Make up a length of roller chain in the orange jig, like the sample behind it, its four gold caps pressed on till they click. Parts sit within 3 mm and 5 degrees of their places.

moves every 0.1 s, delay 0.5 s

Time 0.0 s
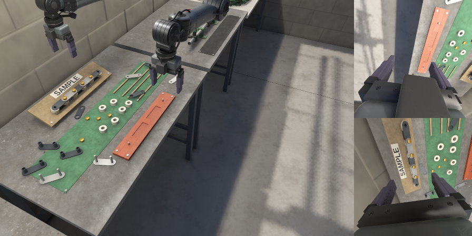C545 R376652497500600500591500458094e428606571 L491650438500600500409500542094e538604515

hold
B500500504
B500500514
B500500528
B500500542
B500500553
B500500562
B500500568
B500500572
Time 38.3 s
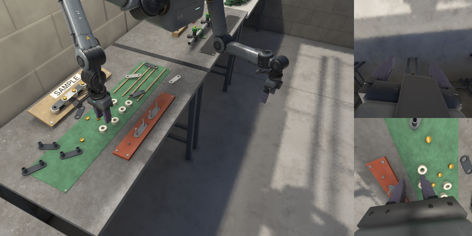C545 R419695435498600501418498557039e403565475 L628729521500600500435500424094e567684587

R457508470499507501500
R457508470499508501500
R456508470499508501500
R456508470499507502500
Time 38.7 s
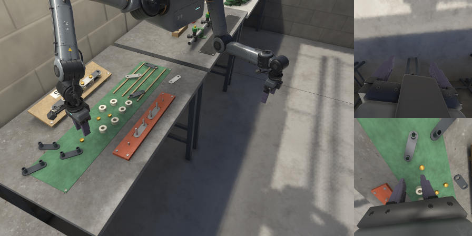C545 R400698421498600501425498566039e403572469 L628729521500600500435500424094e567684587

R457507470499506502500
R460508472500506501500
R470510479
R481511487499501501500
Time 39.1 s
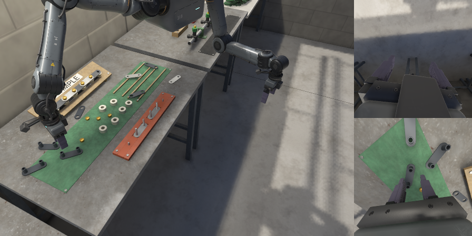C545 R378703406497600501434498575039e404584461 L628729521500600500435500424094e567684587

R491508494
R497505498
R499503499
hold
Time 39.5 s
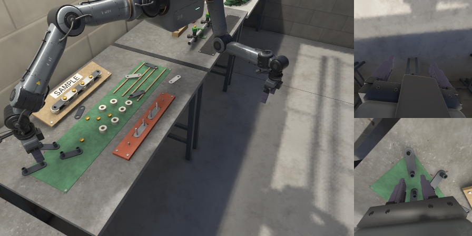C545 R363706394496600501441497580039e409603452 L628729520500600500435500424094e567684587

hold
hold
R500503499500501500500
R499508499
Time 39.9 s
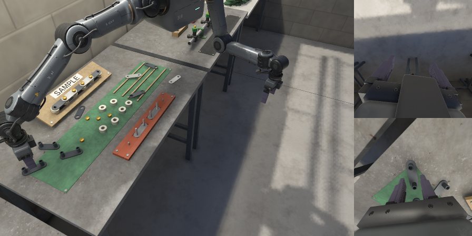C545 R360709392495600500441497581039e411609452 L628729521500600500435500424094e567684587

R499515500
R499519500
R500517500
R500513500
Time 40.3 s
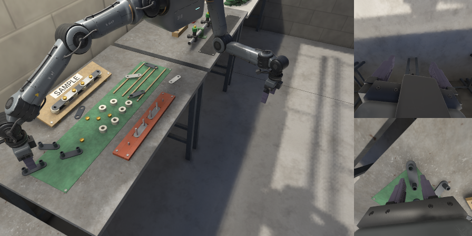C545 R360709392495600500441497581039e411609451 L628729521500600500435500424094e567684587

hold
R500502500
hold
R500500500500500500461
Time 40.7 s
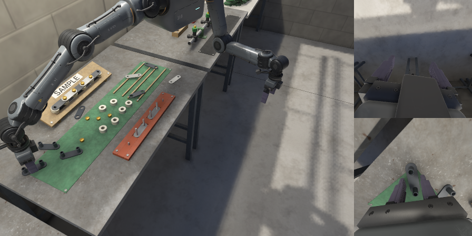C545 R359716392495600500441497581039e412616451 L628729521500600500435500424094e567684587

hold
hold
hold
hold
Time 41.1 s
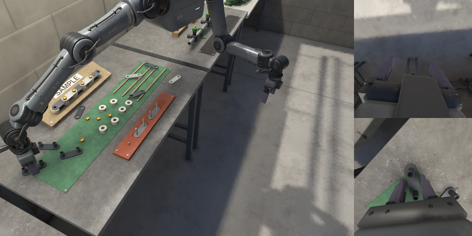C545 R359718392495600500442497581039e412618451 L628729521500600500435500424094e567684587

hold
hold
hold
R502493500
R505485501
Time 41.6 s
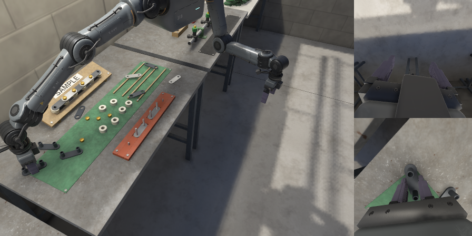C545 R359718392495600500441497581030e412618451 L628729521500600500435500424094e567684587

R516479506500498500500
R530478512500496500500e487449510 Le500500500
R541483517501494499500e489449513
R546490518501492499500e493459512
R548494517501492499500e494469513
R548494517501492499500
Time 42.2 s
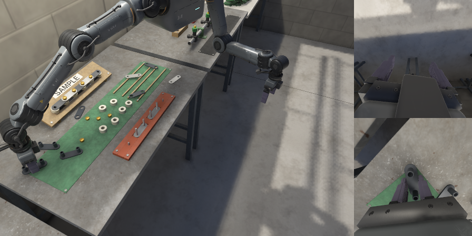C545 R363713393495600500441498580030e410608452 L628729521500600500435500424094e567684587

R547495518501492499500
R546495518500492499500
R547496518500492498500
R547496517501492498500
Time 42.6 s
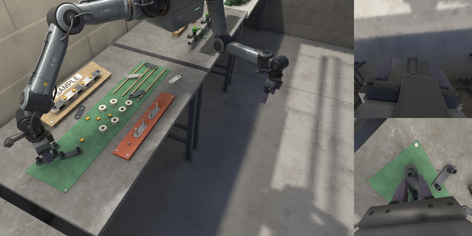C545 R379708400495600500433497574030e406589458 L628729521500600500435500424094e567684587

R547495517501492499500
R546495517500493499500
R546495517500493499500
R546495518501492499500
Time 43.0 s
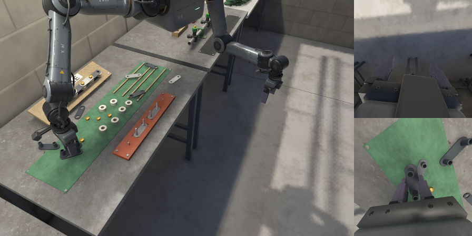C545 R403706409497600500424498564030e405580462 L628729521500600500435500424094e567684587

R546495518501492499500
R546496517500492499500
R545496517500493499500e500509495
R542496516500495499500
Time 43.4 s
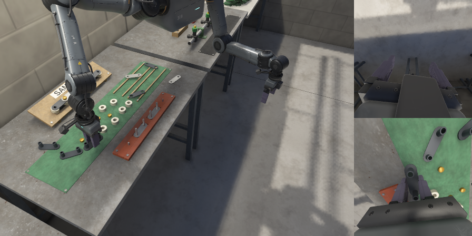C545 R421704417498600500417498556030e405577463 L628729521500600500435500424094e567684587

R531501511500497499500
R519506507
R508506504
R502505501
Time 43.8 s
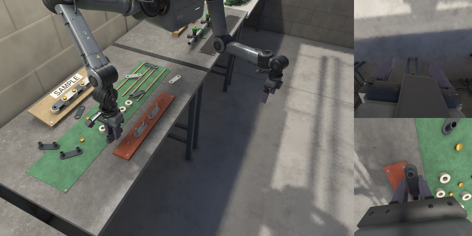C545 R441702425499600500411499546030e406579462 L628729521500600500435500424094e567683587

R500503500
R500501500
hold
hold
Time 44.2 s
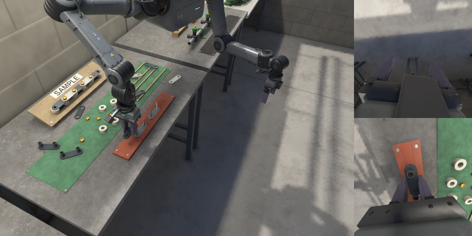C545 R453703430500600500409500542030e407583459 L628729521500600500435500424094e567683587

R500502499500500501500
R500504499500500502500
R500510499
R499516499
R500520500
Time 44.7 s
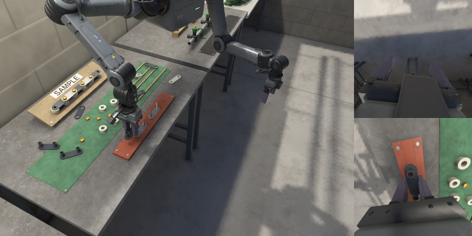C545 R453704430500600500409500542030e407584459 L628729521500600500435500424094e567683587

R500520500
R500516500
R500510500
R500504500
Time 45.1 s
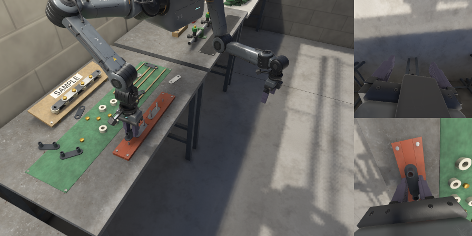C545 R453708429498600500409498542030e408587456 L628729521500600500435500424094e567683587

hold
hold
R500501500500500500510
hold
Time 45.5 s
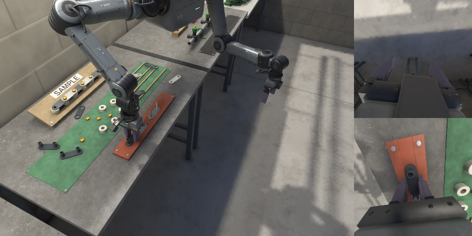C545 R453715430498600500409498542030e409592454 L628729521500600500435500424094e567683587

hold
hold
hold
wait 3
R500492500
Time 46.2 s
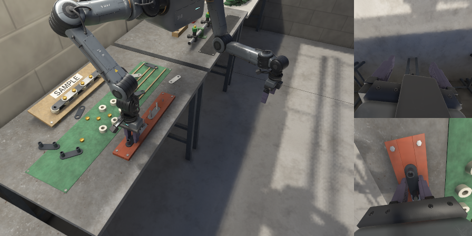C545 R453716429498600500409498542039e409592454 L628729521500600500435500424094e567683587

R499482500
R496471499
R491467499500502500500
R476477498500507500500
R462491497500512500500
R457498496500515499500
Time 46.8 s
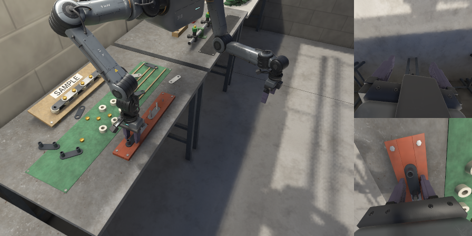C545 R453713430498600500409498542040e408589455 L628729521500600500435500424094e567683587

R457501497499517498500e493488516
R457502496499518499500e493492514
R457502497500517499500e495493511
R457502497500517499500e495497509
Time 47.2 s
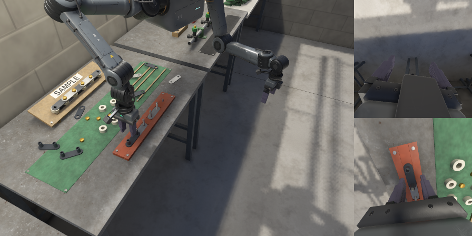C545 R445703429498600500413498549040e406578462 L628729521500600500435500424094e567683587

R458502496500517499500
R458502496500517499500
R458502497499518499500
R458502497499518498500
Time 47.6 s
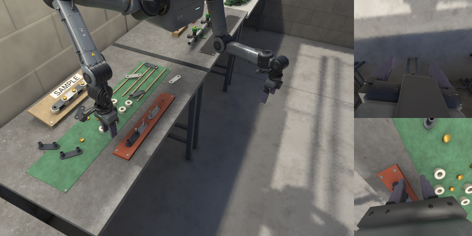C545 R424703426500600499431500572040e403574468 L628729521500600500435500424094e567684587

R458502497500517498500
R458502496500517499500
R458503496500517499500
R458503496500517499500
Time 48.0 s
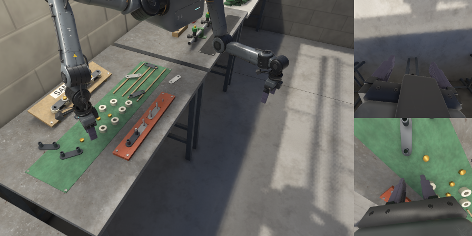C545 R405704424501600499453502588040e401574471 L628729521500600500435500424094e567684587

R458502497500517499500
R457502497500515499500
R460504497500512499500
R472507497500507499500
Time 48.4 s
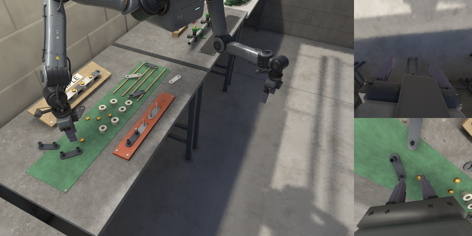C545 R386705422504600498478503597040e398577472 L628729521500600500435500424094e567684587

R486510498500503500500
R495507500
R499502500
hold
